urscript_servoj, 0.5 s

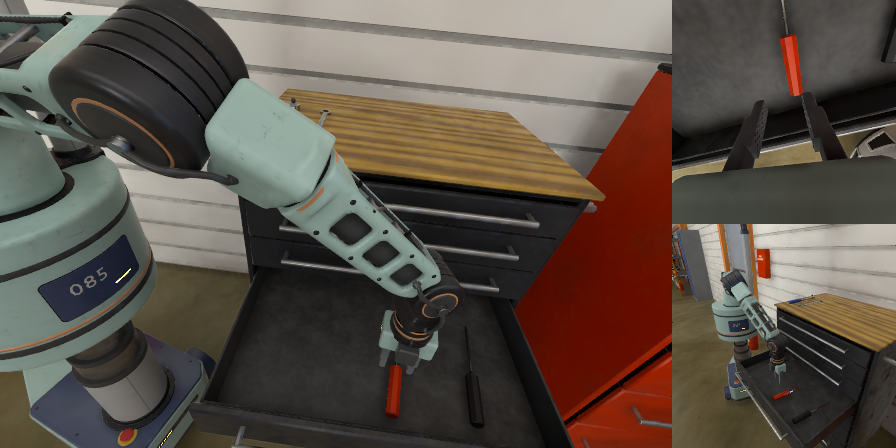R joints 3 78 28 65 -40 46 -65, 689 133 113, 0 0 -100, 99 14 0, 39. Torso joints 193. Camera 653 -190 658, -26 75 -60, 92 38 8
servoj([0.0552, 1.3673, 0.4854, 1.1394, -0.6947, 0.7942, -1.1295])
rq_move(131)
set_torso([0.193])

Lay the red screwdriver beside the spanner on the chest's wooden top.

servoj([0.0261, 1.4963, 0.4830, 0.9698, -0.6912, 0.8099, -1.1809])
